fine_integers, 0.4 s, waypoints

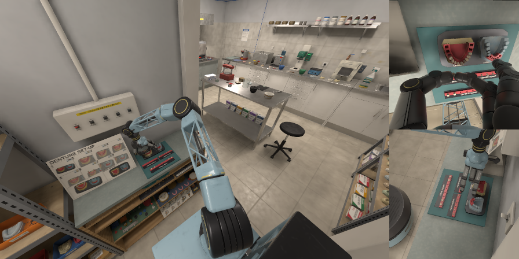R 824 85 82, -1 -15 -99, -3 -99 15, 1, tips 0 -14 158, 30 94 176, 0 10 160, -30 94 176. Camera 11 155 914, 63 -44 -64, -57 -82 0
82435,8530,8247,29946,-506,-142,123,0,-1409,15850,3034,9440,17618,0,1044,16044,-3034,9432,17614

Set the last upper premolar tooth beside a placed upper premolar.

85915,9246,7569,29336,5632,390,58,0,-1025,15647,3034,9500,17560,0,487,15753,-3034,9414,17620
